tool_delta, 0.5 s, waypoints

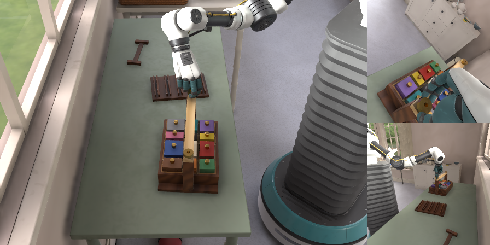R 26 847 1015, 0 100 0, 36 0 -93, 23, tips 16 25 125, 24 64 126, 6 63 126, -10 40 66, -21 39 60. Base. Camera 1030, 0 70 71, 100 0 0

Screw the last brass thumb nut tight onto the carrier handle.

R500499500500500595483t501515496i499493498m500495497r500500495l501500497 B500500500
